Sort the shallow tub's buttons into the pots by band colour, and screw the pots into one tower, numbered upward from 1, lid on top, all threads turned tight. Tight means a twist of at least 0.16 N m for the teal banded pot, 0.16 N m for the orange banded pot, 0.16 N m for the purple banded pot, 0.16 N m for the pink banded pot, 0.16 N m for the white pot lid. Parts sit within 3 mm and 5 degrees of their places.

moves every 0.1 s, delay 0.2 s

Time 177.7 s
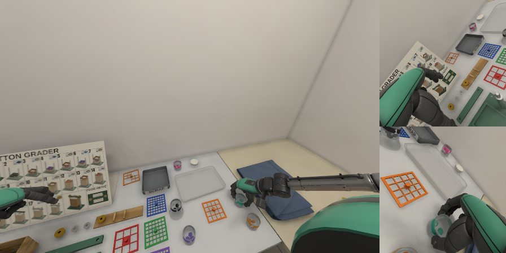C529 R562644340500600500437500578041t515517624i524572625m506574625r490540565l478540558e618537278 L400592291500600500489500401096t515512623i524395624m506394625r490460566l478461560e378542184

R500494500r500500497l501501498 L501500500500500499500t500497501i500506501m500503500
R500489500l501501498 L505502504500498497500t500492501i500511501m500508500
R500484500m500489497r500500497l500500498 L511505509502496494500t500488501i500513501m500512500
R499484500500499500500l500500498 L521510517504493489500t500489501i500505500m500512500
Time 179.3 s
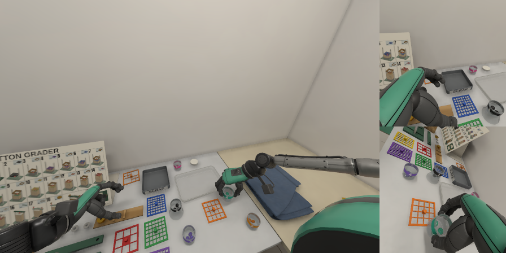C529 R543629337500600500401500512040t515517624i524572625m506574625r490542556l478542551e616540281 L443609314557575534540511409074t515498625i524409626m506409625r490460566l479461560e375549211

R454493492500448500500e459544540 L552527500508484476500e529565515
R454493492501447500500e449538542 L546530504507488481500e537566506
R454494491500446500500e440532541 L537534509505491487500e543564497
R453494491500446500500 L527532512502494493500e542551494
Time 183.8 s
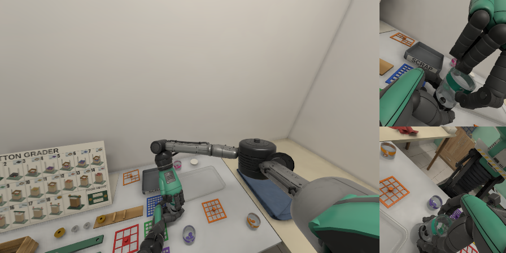C529 R489625328500600500543500410040t515518624i524571625m506574625r490543556l478542551e549563319 L488643330569540560566499425040t515485625i524432626m507428625r490460566l478461559e420607219

L500501500t502464489i498518495m499520493r500500497l501499498
L500502500t502465489l501499498e505502497
Li498518494r500500497l500499498
hold
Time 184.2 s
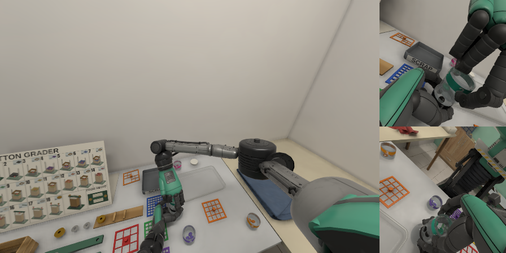C529 R489625328500600500543500410040t515518624i524571625m506574625r490543556l478542551e549563319 L488643330569540560566500425034t516480624i524433625m506429625r490460562l479461556e420608219

Lr500499497l500500498
hold
Li497516495r500499497l500499498
R499502501
R499506502
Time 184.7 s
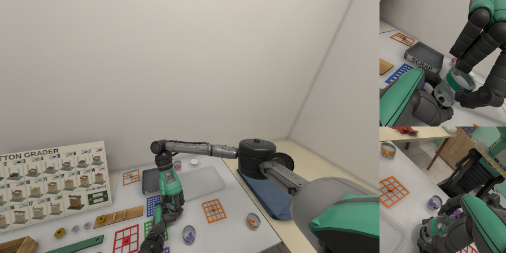C529 R489625328500600500543500410040t515518624i524571625m506574625r490543556l478542551e549563319 L488644330569540560566500425033t515480624i524434625m506430625r490459558l479460553e421608218

R499510503 Lr500499499l500499499
R499511503
R499508501
R500505500500502500500
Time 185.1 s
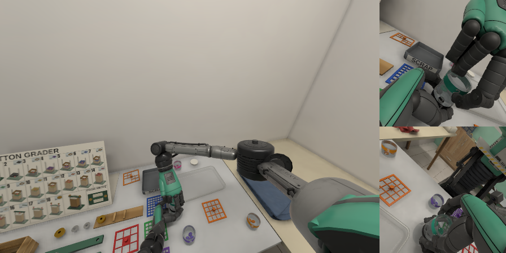C529 R488628329500600500543500410040t515518624i524571625m506574625r490543556l478542551e548564319 L488643330569540560566500425033t515480624i524434625m506430625r490458556l478458551e421608218

R501504500500511500500
R500504500500523500500
R500504499500538500500
R500504499500549500500e538506496
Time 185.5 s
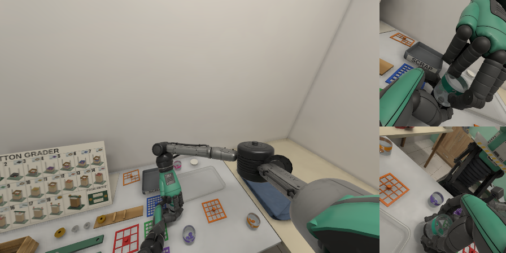C529 R488629330500600500534500406040t515518624i524571625m506574625r490543556l478542551e548565319 L488644330569540560566500425032t515479624i524434625m506430625r490458556l478458551e421608218

R499504499500555500500e546504494
R499504499500556500500e549503490
R499503500500557500500e550502486
R499503500500557501500
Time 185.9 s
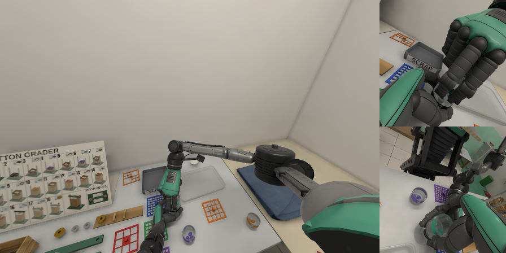C529 R487629329500600500468500405040t515518624i524571625m506574625r490543556l478542551e561566318 L488643330569540560566500425032t515479624i524434625m506430625r490458556l478458551e421608218

R499504501500557501500
R499504501500556500500
R499503501500552500500
R499503501500548501500e524502485
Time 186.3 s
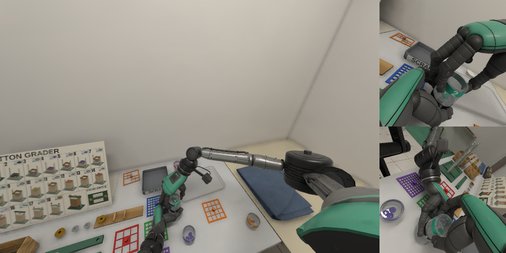C529 R487629329500600500410500456040t516518624i524571625m506574625r490543556l478542551e580567312 L488644330569540560566500425032t515479624i524434625m506430625r490458556l478458551e421608218

R500503501500546500500
R500503501500546500500
R500503501500547500500
R500503502500551500500
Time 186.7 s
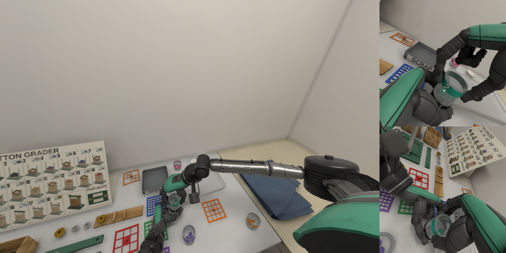C529 R487629329500600500402500522040t515517624i524571625m506574625r490543556l478542551e590566306 L488643330569540560566500425032t515479624i524434625m506430625r490458556l478458551e421608218

R500503502500555499500
R501502502500557499500
R501502503501557499500
R501502503501557499500
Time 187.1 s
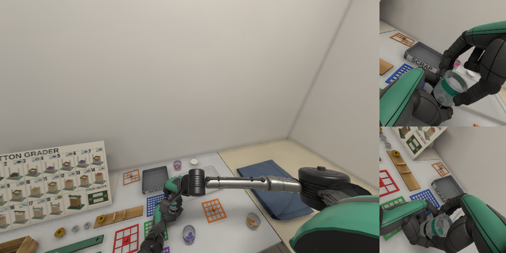C529 R486629330500600500441500580040t515517624i524571625m506574625r490543556l478542551e588574303 L488643330569540560566500425032t515479624i524434625m506430625r490458556l478458551e421608218

R502502502500554499500
R502501501500542499500
R501501501500529499500e472512498
R501501501500522499500
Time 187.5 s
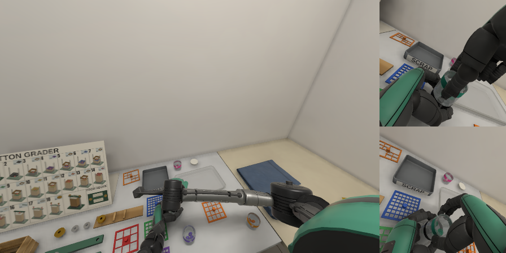C529 R487629330499600500512500599040t515517624i524571625m506573625r490543556l478542551e571588302 L488643330569540560566500425032t515479624i524434625m506430625r490458556l478458551e421608218

R502502500500521499500e481501504
R500502499500520500500e483479522
R501502500500522499500e483454539
R503502501499525499500e479446539
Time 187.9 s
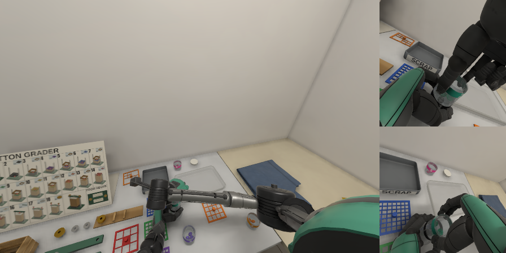C529 R487629330500600500543500590040t515517624i524571625m506574625r490543556l478542551e561591302 L488643330569540560566500425032t515479624i524434625m506430625r490458556l478458551e421608218

R504500502499521499500e482459526
R503496501499511499500e491477513
R502495501e497489505
hold
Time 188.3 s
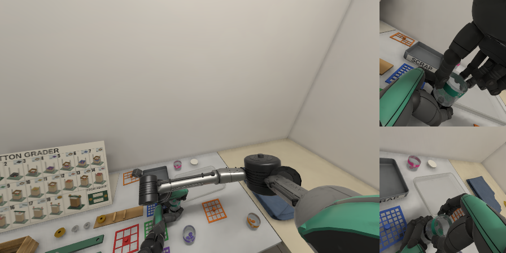C529 R487629330500600501566499575040t516517624i524571625m506573625r490543556l478542551e555574315 L489643330569540560566500425032t515479624i524435625m506430625r490458556l478458551e421608218

hold
hold
hold
R500499500t502524496i498490498m500488496
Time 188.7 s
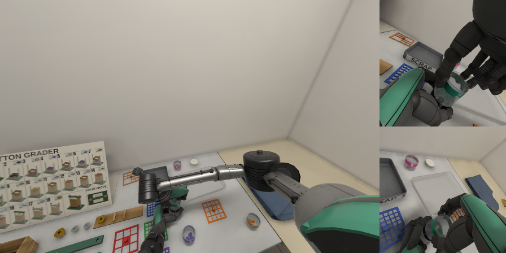C529 R487629330500600500567500574040t516517624i524571625m506573625r490543556l478542551e553571316 L488643330569540560566500425032t515479624i524435625m506430625r490458556l478458551e421608218

R499501500t501518497i499492498m500491497e498496502
Rt500506499i500497499m500497499e498495503
Rt500500499i500501500m500501500
Rt500499499i500502500m500502500
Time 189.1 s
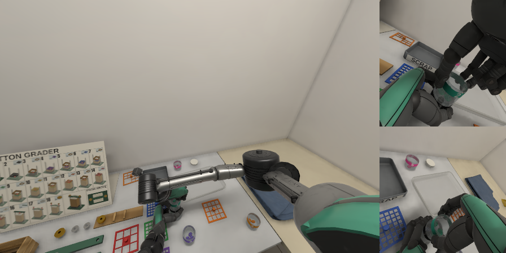C529 R487629330500600500567500574040t516517624i524571625m506573625r490543556l478542551e553571316 L488644330569540560566500425031t515479624i524435625m506430625r490458556l478458551e421608218

Rt500499500i500503500m500503500
Rt500499500i500503500m500503500
Rt500496500i500507500m500506500r500499501l500499501
Rt499497500m500504500r500499502 Lm499520492r499499499
Rr500498506l501498505
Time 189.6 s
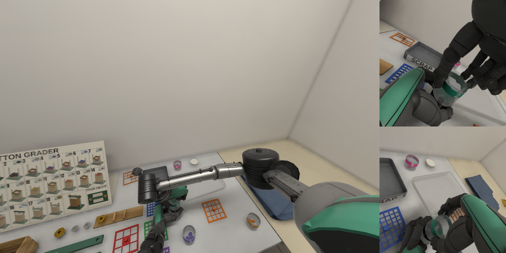C529 R487629330500600500567500574046t516514624i524574625m507576625r490543556l478542551e553570317 L488643330569540560566500425031t515479624i524435625m506430625r490458556l478458551e421608218

Rt499501500r500499504l500499504
R500500500500499500500t500500501i499503500m500503500r500499503l501498506
R499500499500490500500r500498503
R499500499500478500500r500498503l501499504
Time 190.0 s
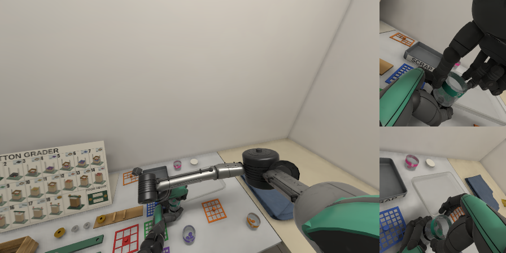C529 R487629330500600500567500574054t515511624i524580625m507580625r490541560l478540555e553570317 L488643330569540560566500425031t515479624i524435625m506430625r490457556l478458551e421608218

R499500499500463500500i500501500r500499503
R500500499500453500500e536478503
R500500499500447500500r500501501
R499499498499446501500r500501501
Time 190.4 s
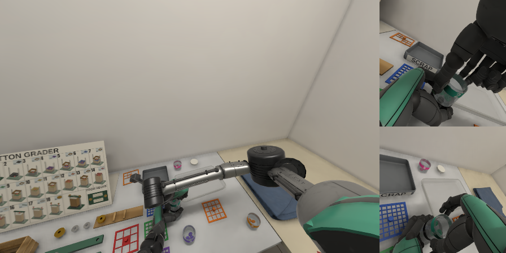C529 R487629330500600500543500590057t515511625i523582625m507583625r490539564l479539559e558567318 L488643330569540560566500425031t515479624i524435625m506430625r490457556l478458551e421608218

R499500497499445501500r500501501e545478492
R500499498499445501500r500500501
R500499499500445501500
R500500498499447501500e525478492
